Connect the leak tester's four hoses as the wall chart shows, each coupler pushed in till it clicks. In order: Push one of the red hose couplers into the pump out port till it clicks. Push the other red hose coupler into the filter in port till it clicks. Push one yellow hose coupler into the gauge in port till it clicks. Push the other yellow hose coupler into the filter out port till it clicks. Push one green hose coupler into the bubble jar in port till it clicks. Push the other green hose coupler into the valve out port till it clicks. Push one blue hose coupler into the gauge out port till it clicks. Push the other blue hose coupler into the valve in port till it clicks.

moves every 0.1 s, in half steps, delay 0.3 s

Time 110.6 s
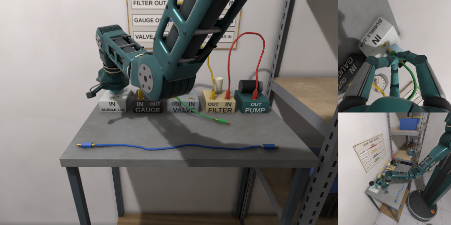C527 R448571444472556578477417551001t500500646i512507651m489506652e498532355

R500514500
R500510504
R501506506
R501504506
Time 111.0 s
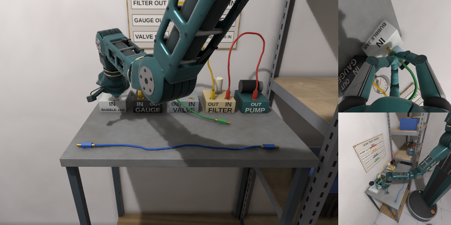C527 R448574443471556577475418551001t500501646i512507651m489506652e498533354

R501502506
R501504506
R501504506
R500504502
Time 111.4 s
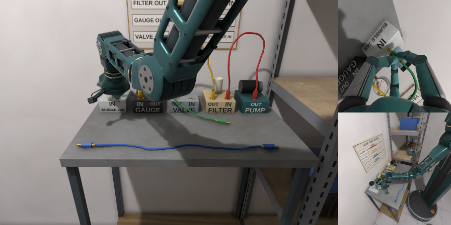C527 R448575444471556577475418551001t500501646i512507651m489506652e498533354

R502506500
hold
R500506498
hold
